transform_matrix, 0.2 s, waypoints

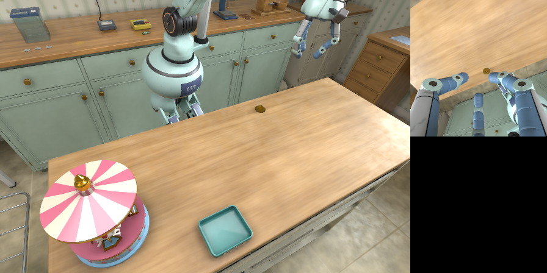R 563 -43 293, 1 -1 -100, -96 -28 0, 41, tips 0 -29 147, 25 14 147, -25 14 147. Base. Camera 775 -673 548, -48 51 -71, 71 70 3
matrix: 0.276 -0.961 0.006 0.563 -0.961 -0.276 -0.006 -0.043 0.007 -0.005 -1.000 0.293; gripper: 0.041; thumb: 0.000 -0.029 0.147; index: 0.025 0.014 0.147; middle: -0.025 0.014 0.147
base: 0.000 0.000 0.000

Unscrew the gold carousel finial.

matrix: 0.276 -0.961 0.006 0.563 -0.961 -0.276 -0.006 -0.043 0.007 -0.004 -1.000 0.293; gripper: 0.042
base: 0.001 -0.019 -0.015
